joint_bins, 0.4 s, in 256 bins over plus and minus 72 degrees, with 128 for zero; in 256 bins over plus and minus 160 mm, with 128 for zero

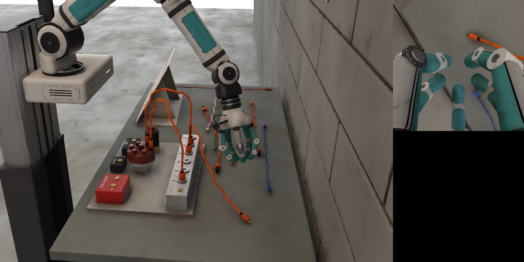R joints 11 44 99 -39 24 -71, 662 -179 203, 25 -31 -92, -3 95 -32, 36, tips 0 -26 146, 24 -8 147, 15 21 147, -15 21 146, -25 -8 146. Torso joints 867. Base. Camera 643 -1346 832, -9 90 -42, 99 10 0

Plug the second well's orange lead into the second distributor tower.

131 138 123 127 121 99 58 128 128 128 128 128 128 128 128 128 128 128 128 128 128 128 128 128 128 128
